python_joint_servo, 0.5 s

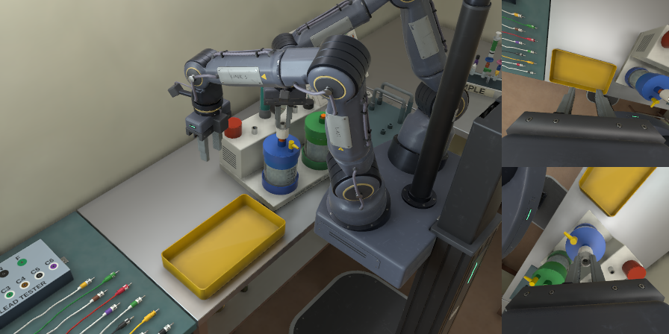R joints -52 41 -6 92 -10 62 -81, 360 102 253, 0 0 -100, 71 70 0, 17. L joints 47 0 30 103 -20 73 -2, 350 378 324, -1 0 -100, 17 -99 0, 39. Torso joints 580. Base. Camera -383 999 1121, 52 -54 -66, -72 -70 0
right.servo_j([-0.914, 0.722, -0.105, 1.613, -0.183, 1.074, -1.411])
right.gripper.move(0.017)
left.servo_j([0.820, -0.005, 0.521, 1.798, -0.348, 1.265, -0.034])
left.gripper.move(0.039)
torso.move(0.580)
base.move(0.000, 0.000, 0.000)

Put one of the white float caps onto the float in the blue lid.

right.servo_j([-0.905, 0.741, -0.105, 1.632, -0.188, 1.035, -1.410])
right.gripper.move(0.013)
